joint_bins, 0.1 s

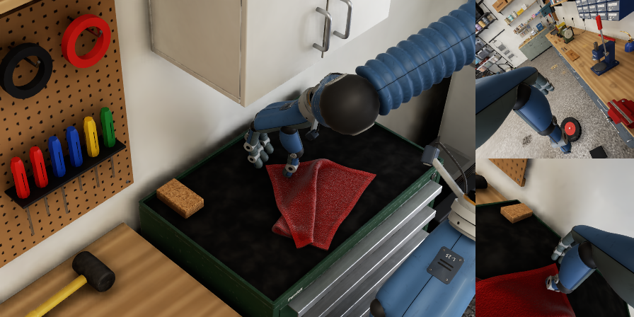R joints 79 12 -43 119 -11 53 87, 239 -761 27, 0 1 -100, 22 -97 -1, 56, tips 27 34 198, 37 116 200, 7 116 199, -22 116 194. L joints 126 4 52 85 92 52 -99, 770 -58 459, 0 0 -100, -100 0 0, 154, tips 26 17 196, 37 -167 198, 7 -168 200, -22 -169 194. Torso joints 613. Camera 1414 230 1418, -54 -51 -67, -70 72 1

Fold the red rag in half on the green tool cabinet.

128 128 128 128 129 128 128 83 129 132 128 128 124 128 128 124 128 128 124 128 128 128 128 128 128 128 128 255 128 128 128 128 128 128 128 128 128 128 128 128 128
